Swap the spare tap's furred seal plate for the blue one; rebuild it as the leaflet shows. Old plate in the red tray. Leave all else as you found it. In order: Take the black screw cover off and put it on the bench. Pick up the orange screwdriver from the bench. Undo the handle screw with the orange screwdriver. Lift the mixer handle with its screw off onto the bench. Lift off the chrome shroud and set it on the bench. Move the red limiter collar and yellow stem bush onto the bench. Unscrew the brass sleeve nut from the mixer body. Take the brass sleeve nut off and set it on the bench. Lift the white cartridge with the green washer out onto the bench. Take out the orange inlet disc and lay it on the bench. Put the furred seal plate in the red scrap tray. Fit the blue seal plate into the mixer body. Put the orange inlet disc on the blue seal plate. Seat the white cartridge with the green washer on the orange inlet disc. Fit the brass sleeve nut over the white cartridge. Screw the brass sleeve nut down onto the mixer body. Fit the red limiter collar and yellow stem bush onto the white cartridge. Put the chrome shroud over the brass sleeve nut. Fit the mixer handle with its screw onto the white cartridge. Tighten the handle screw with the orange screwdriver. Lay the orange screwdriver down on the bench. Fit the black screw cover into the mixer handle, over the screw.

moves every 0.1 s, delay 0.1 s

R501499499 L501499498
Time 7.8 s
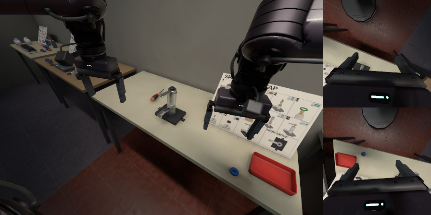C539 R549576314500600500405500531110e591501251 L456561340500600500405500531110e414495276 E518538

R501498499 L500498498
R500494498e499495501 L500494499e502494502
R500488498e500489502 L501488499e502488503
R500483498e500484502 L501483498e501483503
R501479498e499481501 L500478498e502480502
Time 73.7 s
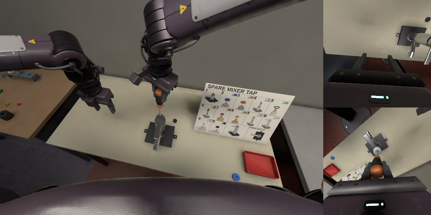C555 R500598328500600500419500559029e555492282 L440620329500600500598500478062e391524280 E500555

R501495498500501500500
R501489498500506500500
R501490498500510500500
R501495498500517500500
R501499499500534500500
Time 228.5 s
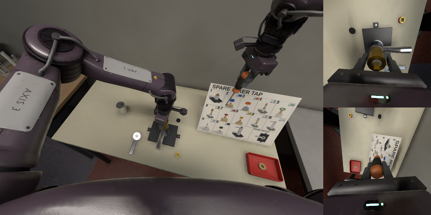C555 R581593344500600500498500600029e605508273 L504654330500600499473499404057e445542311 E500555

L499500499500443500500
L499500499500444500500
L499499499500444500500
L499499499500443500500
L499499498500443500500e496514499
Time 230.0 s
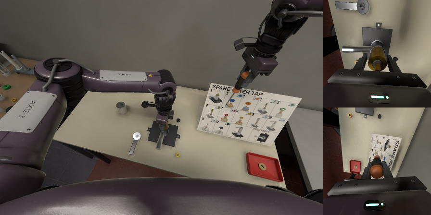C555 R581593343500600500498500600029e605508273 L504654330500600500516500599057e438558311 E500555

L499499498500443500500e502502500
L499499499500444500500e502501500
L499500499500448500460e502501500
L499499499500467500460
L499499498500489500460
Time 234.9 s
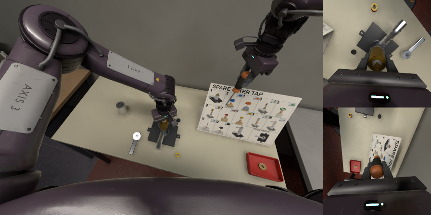C555 R581593343500600500498500600029e605507273 L504654330500600500406500465046e451533309 E500555

hold
hold
hold
L500498499
L500491499
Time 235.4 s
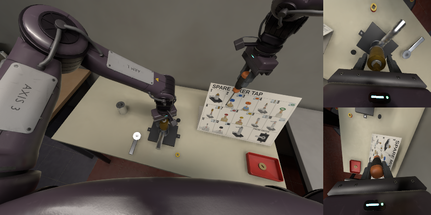C555 R581592344500600500498500600029e605507273 L504654330500600500406500466058e451533309 E500555

L499483499
L498478499
L499475498
L499474499
L499475498500499500500
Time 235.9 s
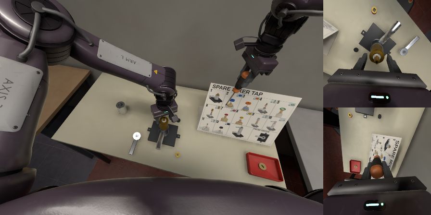C555 R581592343500600500498500600029e605507273 L504643330500600500406500466058e449527307 E500555

L502478495500494500500
L504484490500486500483
L509496481500473500500
L513508474500463500500
L515516472500459500500
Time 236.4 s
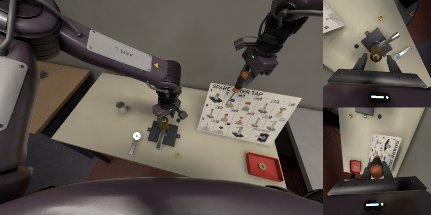C555 R581592344500600500498500600029e605508273 L507636324500600500421500439052e447524306 E500555

L515519472500457500500
L514520473500457500500
L513522474500457500500
L512524476500457500500
L512525477501457499500
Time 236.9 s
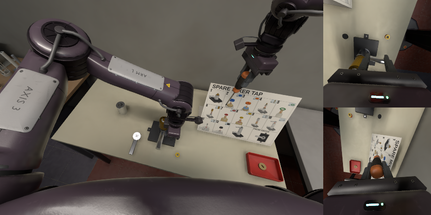C555 R581593344500600500498500600029e605507273 L515648310499600500491500400041e451539310 E500555

L511526479501457500500
L510528480500457500500
L508530482500458500500
L507531484500458500500
L505532488501458500500
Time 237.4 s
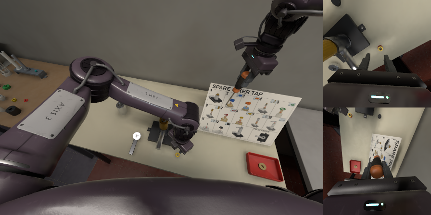C555 R581592344500600500498500600029e605507273 L521664300499600499566500425041e457558310 E500555

L503531491501460500500
L501525495500469499500
L500517498500479499500
L499508499500489500500
hold
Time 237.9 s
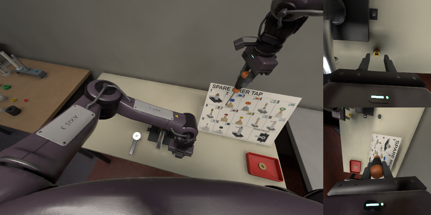C555 R581592344500600500498500600029e605507273 L523678297500600499597500474041e458574307 E500555

hold
hold
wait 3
L499508499
L498516499501499500500
L499516499
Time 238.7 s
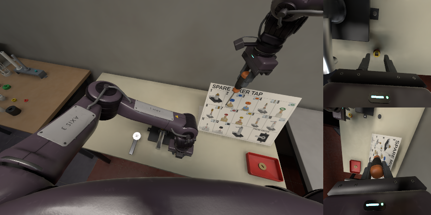C555 R581592344500600500498500600029e605507273 L523679297499600499597500475041e459575306 E500555

L499512499
L499506499
hold
hold
L499499499500500500460
hold
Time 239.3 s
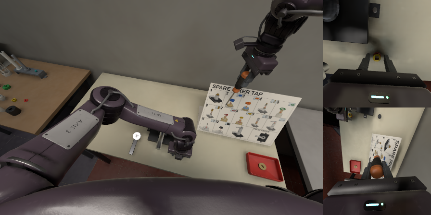C555 R581592344500600500498500600029e605507273 L523685297499600500597501476041e460578305 E500555

hold
hold
hold
hold
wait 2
L499490499e500491503
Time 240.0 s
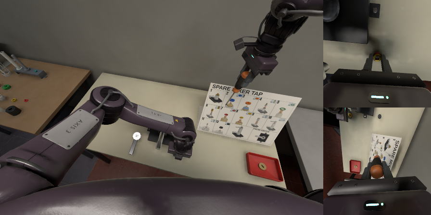C555 R581593344500600500498500600029e605507273 L523685297499600500597501476023e460578305 E500555

L499478500500501499500
L497464502500502500500
L495453505500502500500
L493449510500503500500
L489449515500503501500
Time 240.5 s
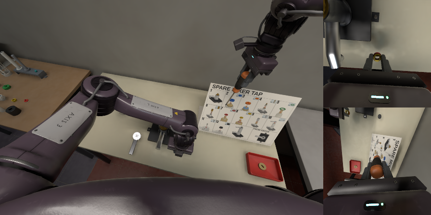C555 R581593344500600500498500600029e604508273 L522670298500600500596500473023e456569309 E500555

L486451520500503501500e488458507
Re498500503 L484454525499503501500e487449504
L481458530499503500500e484452500
L478462534500503500500e483457497
L476470537500503500500e482467496
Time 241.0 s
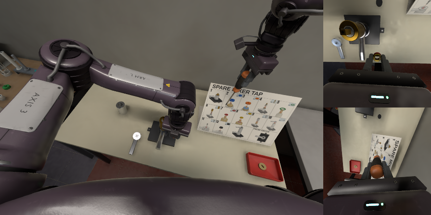C555 R581592344500600500498500600029e604507273 L515644311499600500595501468023e447545311 E500555

L476476539500502500500e484477496
L480488532500502500500
L486498521
L492501511
hold
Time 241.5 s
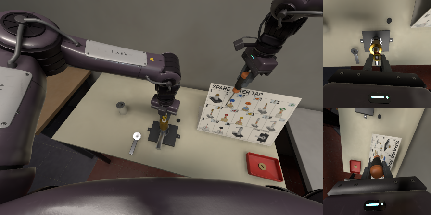C555 R581593344500600500498500600029e605508273 L504635329499600499593500464023e440535309 E500555

hold
hold
hold
hold
hold
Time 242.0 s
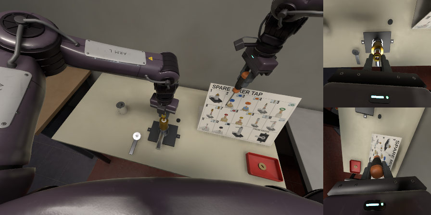C555 R581593344500600500498500600029e605508273 L504635330499600500593501464023e439535310 E500555

hold
L499504498
L499509497500498500500
L499513498
L499514499
L499514499
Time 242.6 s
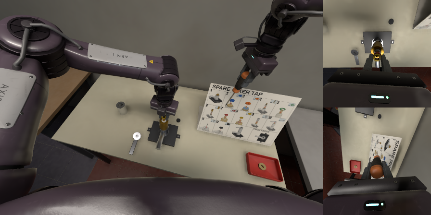C555 R581593344500600500498500600029e605508273 L504639330499600500594501466023e440538310 E500555

L499512499
L499507499
hold
hold
L499500499500500500514
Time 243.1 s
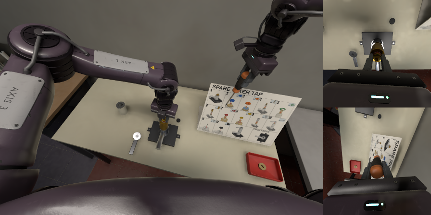C555 R581593344500600500498500600029e605508273 L504644330499600500594501466023e441541311 E500555

hold
hold
hold
hold
hold
L499498498
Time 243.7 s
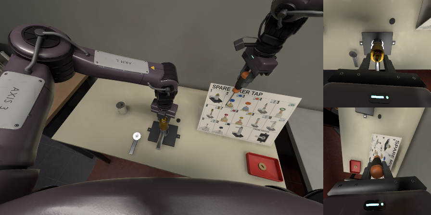C555 R581593344500600500498500600029e605508273 L504644330499600499594501466037e441541311 E500555

L499491498
L498483499
L496477500
L493477502500500500533
L479485510500499500500
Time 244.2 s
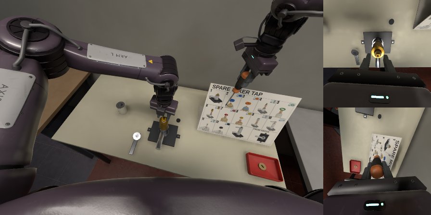C555 R581593343500600500498500600029e605508273 L503636330499600500594501466037e439537310 E500555

L464496518
L457505523500498500500e476499496
L456510524e478502496
L456513523500498500500e480505496
L457514523
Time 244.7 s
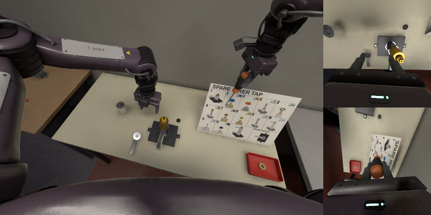C555 R581593344500600500498500600029e605507273 L483637341499600500595501468070e427535308 E500555

L458515523501498500500
L458516523
L457517523500498500500
L458518523
L458519522501498499500e493520500
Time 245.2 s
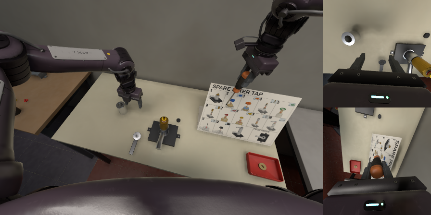C555 R581592343500600500498500600029e605507273 L460646355499600499596500472070e418539306 E500555

L459519522501498500500e493521500
L459520521501498500500e498525501
L463521519e503524503
L472519513500499500500e508520504
L483514508500499500500
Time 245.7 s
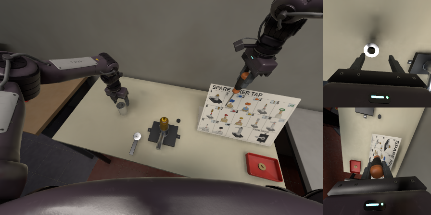C555 R581594343500600500498500600029e606508273 L439659367500600500597500474070e415551305 E500555

L493506504
hold
hold
L499499498
hold
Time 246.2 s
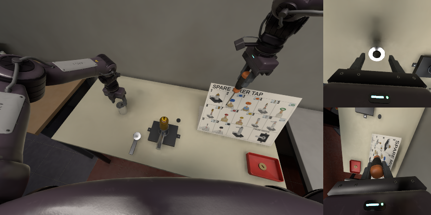C555 R581592343500600500498500600029e605507273 L436661369500600500597500475070e416554306 E500555

hold
hold
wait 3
L501500498
hold
hold
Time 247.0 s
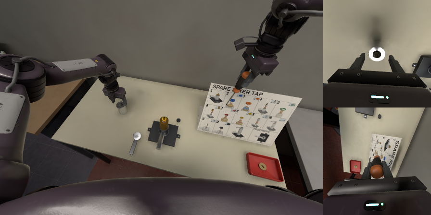C555 R581592343500600500498500600029e605507273 L436661369500600500597500475070e416554306 E500555

L499499498
hold
L499500498
L499507499
L499515499
L499521499
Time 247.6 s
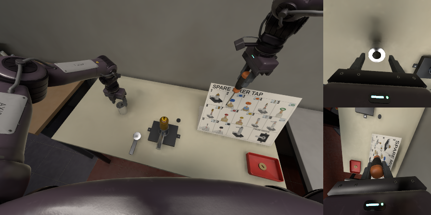C555 R581592343500600500498500600029e605507273 L436663369500600500597500475070e417555306 E500555

L500524499e513524502
L500520498e511522501
L499513498
hold
L500500498
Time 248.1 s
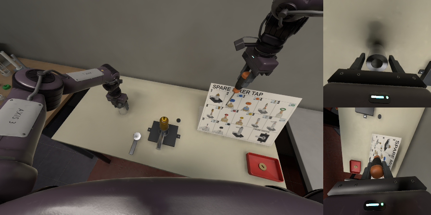C555 R581593343500600500498500600029e605508272 L436674369500600499597500475070e421564306 E500555

L499499498501500500460
L499499498500500500460
L500499498500500500460
hold
L499499498500500500460
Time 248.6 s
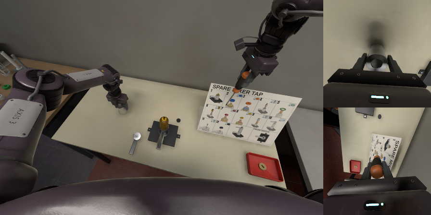C555 R581593343500600500498500600029e605508273 L436674369500600500597500475054e421564306 E500555

L499499498500500500490
L500499498500500500490
L500499498500500500490
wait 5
L500491498
L503482496
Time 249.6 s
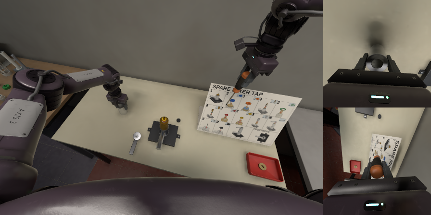C555 R581593343500600500498500600029e605507273 L436673369500600500597500475053e421564306 E500555

L513474490
L524470484
L531469480
L534469479
L535470478
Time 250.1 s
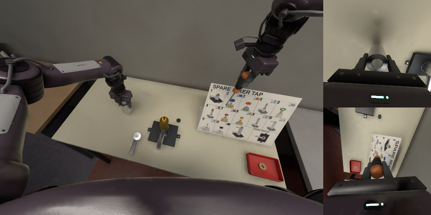C555 R581593343500600500498500600029e605508273 L448659362500600500597500475053e415555305 E500555

L535470478
L536471478
L536471478
L537472477e512485504
L537472478e518479505
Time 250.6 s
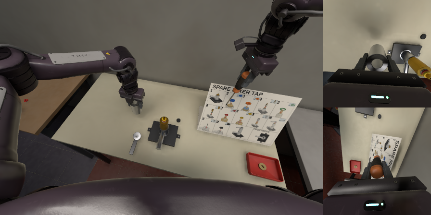C555 R581593343500600500498500600029e605508273 L468643351500600500597500475053e415547305 E500555

L537473477500500500500e521479505
L537474477e524477504
L537475477e524479503
L537476477e526480502
L537479477e528481501
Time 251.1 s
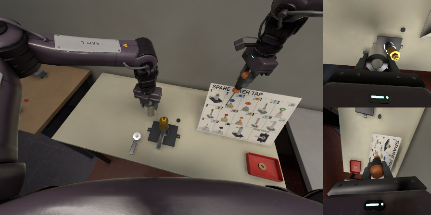C555 R581593343500600500498500600029e605508273 L489629339500600500597501475053e425535307 E500555

L536482477e528487501
L527492482
L517501488
L507502494
hold
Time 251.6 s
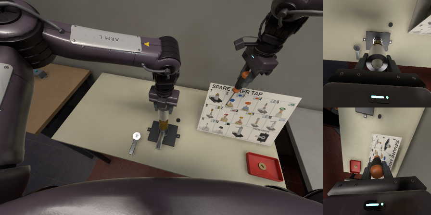C555 R581593344500600500498500600029e604507273 L504623330499600500597501475053e437529308 E500555

L498500499
hold
hold
hold
hold
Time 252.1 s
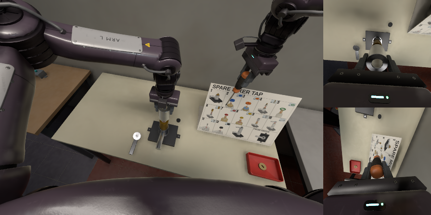C555 R581593344500600500498500600029e605507273 L504624330500600500597500475053e437530308 E500555

hold
L498499499
L498499499
L498499499
hold
hold
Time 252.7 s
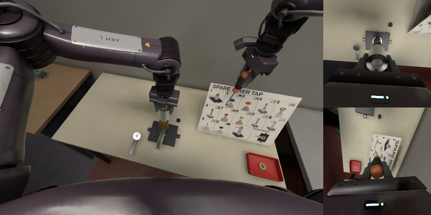C555 R581593344500600500498500600029e605507273 L504624330500600500597500475053e437529308 E500555

L499505499
L499511499
L499515498
L499516499
L499518499
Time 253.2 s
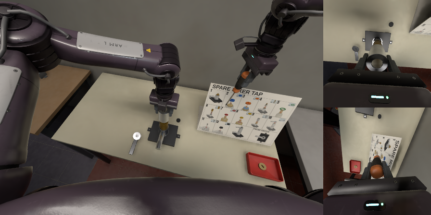C555 R581593344500600500498500600029e605507273 L504629330500600500597500475053e438532309 E500555

L499519499
L499522498
L499524498
L499524499
L499522499
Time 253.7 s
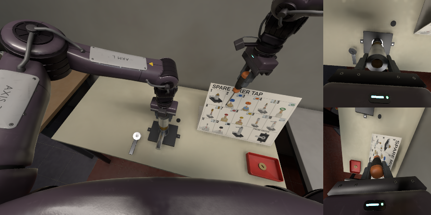C555 R581593344500600500498500600029e605507273 L504641330500600500597500475053e439539310 E500555

L498517499
L499512499
L499509499
L499508498
L499504498
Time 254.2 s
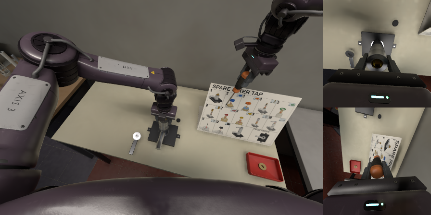C555 R581593343500600500498500600029e605507273 L504650330500600500597500475053e441544311 E500555

hold
hold
L499506499
L498510499
L498508499
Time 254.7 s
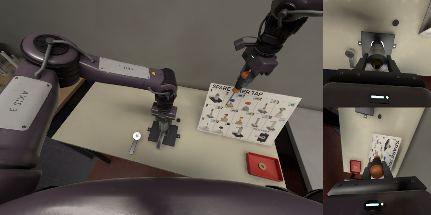C555 R581593344500600500498500600029e605508274 L504650331500600500597500475053e442545312 E500555

L498504499
L498500499
L498497499e500497500
Le501497500
hold
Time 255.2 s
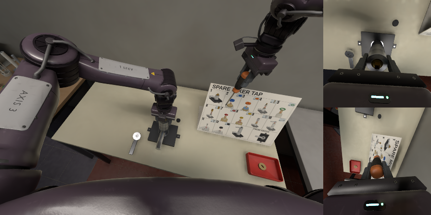C555 R581593344500600500498500600029e605508273 L504651330500600500597500475053e441545311 E500555

hold
hold
L498497499500499500512
hold
hold
hold
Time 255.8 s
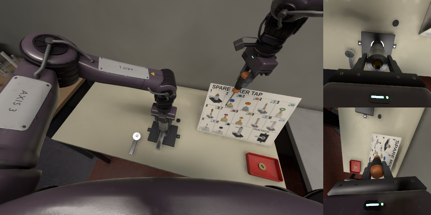C555 R581593343500600500498500600029e605508273 L503650330500600500597500476065e441545311 E500555

L499497498
L500490499
L500482499
L499477498
L498474498
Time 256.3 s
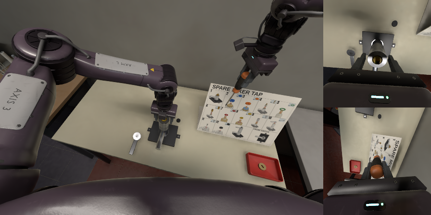C555 R581593343500600500498500600029e605508273 L504645330500600500597500476065e440542311 E500555

L496473498
L492476498501501500500
L475487496503501499500e477487494
L459499492504501499500e461494492
L451511491504501499500e456502490
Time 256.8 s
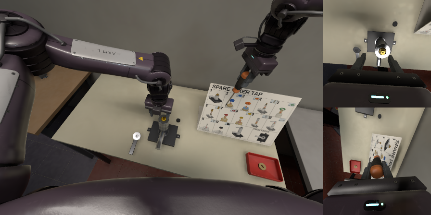C555 R581593344500600500498500600029e604507273 L496634329500600503597500475065e433534309 E500555

L451520491504502498500e458506488
L455528491505502499500e464512489
L461534493505501499500
L468541494505501499500
L474545495505502499500e478532492
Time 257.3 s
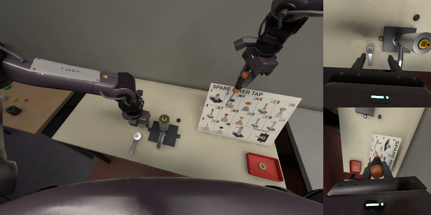C555 R581593344500600500498500600029e605508273 L473649325503599512596500472065e411539303 E500555

L480548496505502498500e481538493
L486548497505501498500e485540492
L492538498504501499500e493534494
L496526499503501499500
L499513500
